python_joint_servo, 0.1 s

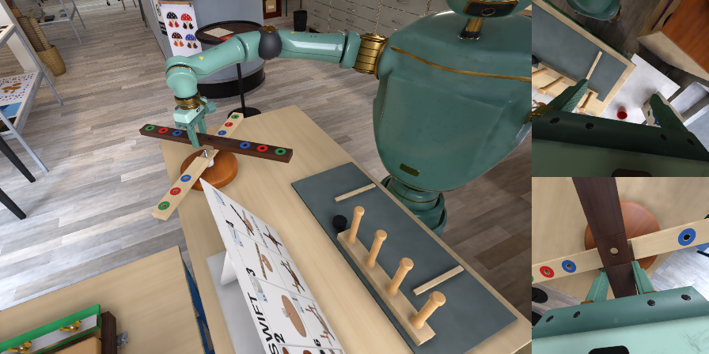R joints 116 51 -111 53 -110 106 -149, 594 -495 123, -2 1 -100, 91 42 -1, 39. L joints 147 65 -108 112 164 -131 95, 421 326 278, 0 0 -100, 0 100 0, 110. Torso joints 241. Base. Camera 918 186 625, -48 -55 -69, -72 69 -5
right.servo_j([2.027, 0.896, -1.942, 0.931, -1.922, 1.858, -2.599])
right.gripper.move(0.039)
left.servo_j([2.571, 1.130, -1.892, 1.957, 2.855, -2.286, 1.662])
left.gripper.move(0.110)
torso.move(0.241)
base.move(0.000, 0.000, 0.000)

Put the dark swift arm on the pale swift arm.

right.servo_j([1.966, 0.815, -1.938, 0.738, -1.891, 1.835, -2.721])
right.gripper.move(0.000)
left.servo_j([2.571, 1.131, -1.893, 1.957, 2.856, -2.287, 1.662])
